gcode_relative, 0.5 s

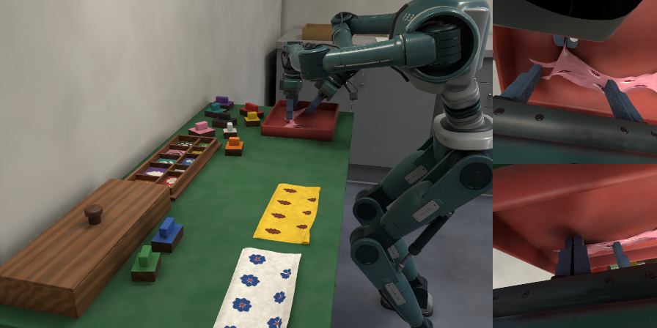R 393 -86 24, 58 5 -81, -7 100 1, 2. L 452 -64 19, 0 0 -100, 1 100 0, 94. Base. Camera 218 1477 490, 23 -89 -40, -97 -25 0

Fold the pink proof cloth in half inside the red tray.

T1 G91 G1 X-3.8 Y-1.6 Z-0.1 A-0.1 B2.0 C0.9 S0.0
T2 G91 G1 X0.0 Y0.0 Z0.0 A0.0 B0.0 C0.0 S93.1
